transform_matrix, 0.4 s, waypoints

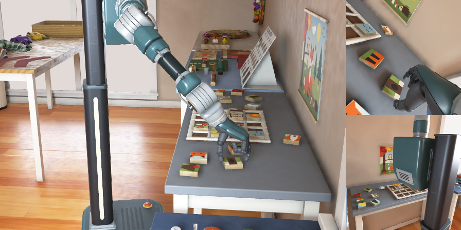R 321 -696 34, 0 0 -100, 100 -7 0, 41, tips 15 9 125, 15 85 126, 6 44 74, -10 40 66, -21 39 60. Base. Camera -55 -1941 589, 14 94 -31, 99 -15 0
matrix: 0.075 0.997 -0.001 0.321 0.997 -0.075 0.000 -0.696 0.000 -0.001 -1.000 0.034; gripper: 0.041; thumb: 0.015 0.009 0.125; index: 0.015 0.085 0.126; middle: 0.006 0.044 0.074; ring: -0.010 0.040 0.066; little: -0.021 0.039 0.060
base: 0.000 0.000 0.000

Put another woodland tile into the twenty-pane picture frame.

matrix: 0.083 0.997 -0.008 0.321 0.996 -0.083 -0.011 -0.696 -0.012 -0.007 -1.000 0.023; gripper: 0.032; thumb: 0.015 0.014 0.125; index: 0.015 0.077 0.126; middle: 0.006 0.044 0.075; little: -0.021 0.039 0.059
